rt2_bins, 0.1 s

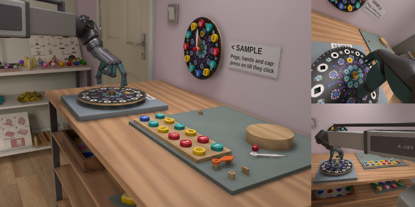R 681 329 91, 0 -1 -100, 55 -83 0, 92, tips 16 -8 122, 22 101 120, 6 97 123, -9 32 78, -18 32 70. Base. Camera 137 -738 350, 55 79 -27, 82 -57 2

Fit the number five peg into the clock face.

0 128 128 128 128 128 128 1 128 128 128 128 128 128 128 128 128 128 128 128 128 128 128 128 128 128
